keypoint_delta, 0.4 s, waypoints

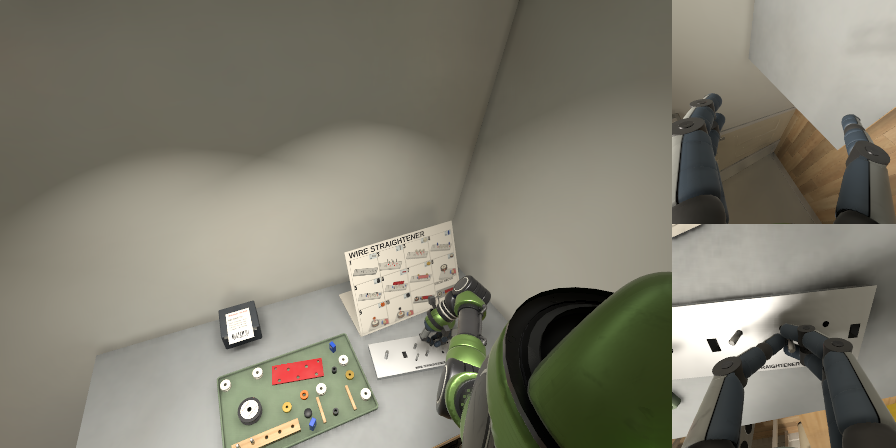R 310 921 538, 4 100 1, 98 -4 18, 0, tips 0 -7 145, 12 5 146, -12 6 146. L -427 734 90, -48 67 56, 44 74 -51, 126, tips 0 75 145, 12 -74 147, -12 -74 147. Base. Camera 1771, 0 63 77, 100 0 0

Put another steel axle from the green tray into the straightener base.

R499506500486501497513500502t500492501i500511501m500510501 L499501500 B500501500
